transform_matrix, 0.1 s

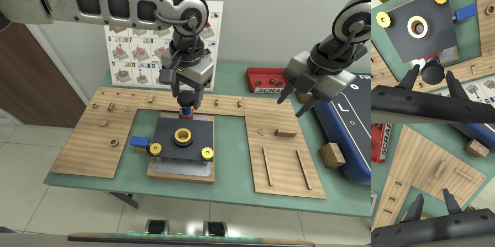R 403 -266 144, 0 0 -100, -79 -61 0, 45. L 423 9 143, 0 0 -100, 59 81 0, 62. Base. Head 2 55. Camera 112 2 467, 57 2 -82, 3 -100 0
right matrix: 0.615 -0.789 0.002 0.403 -0.789 -0.615 0.001 -0.266 0.000 -0.002 -1.000 0.144; gripper: 0.045
left matrix: -0.808 0.589 -0.002 0.423 0.589 0.808 0.001 0.009 0.003 0.000 -1.000 0.143; gripper: 0.062
base: 0.000 0.000 0.000
head: 0.028 0.960

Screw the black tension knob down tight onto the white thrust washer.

right matrix: 0.614 -0.789 0.003 0.403 -0.789 -0.614 0.001 -0.266 0.001 -0.003 -1.000 0.144
left matrix: -0.991 0.132 -0.002 0.423 0.132 0.991 0.000 0.009 0.002 0.000 -1.000 0.143
head: 0.030 0.958
